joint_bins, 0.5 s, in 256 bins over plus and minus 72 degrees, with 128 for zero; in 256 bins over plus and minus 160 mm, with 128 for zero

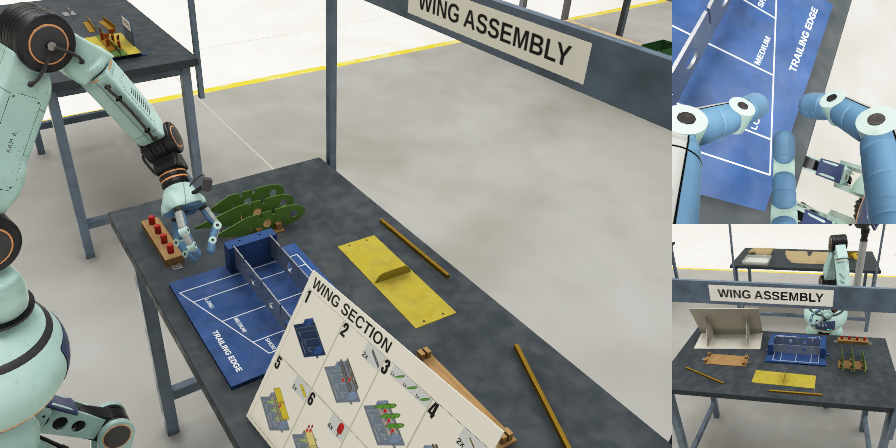R joints -15 16 125 125 -62 58, 354 -83 136, 0 -72 -69, -100 2 -2, 26, tips 0 -21 146, 18 11 146, -18 10 146. Torso joints 264. Base. Camera 27 -1199 939, 43 72 -54, 86 -50 1

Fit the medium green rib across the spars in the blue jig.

128 128 128 128 128 128 47 128 128 128 128 128 128 128 128 128 128 99 150 128
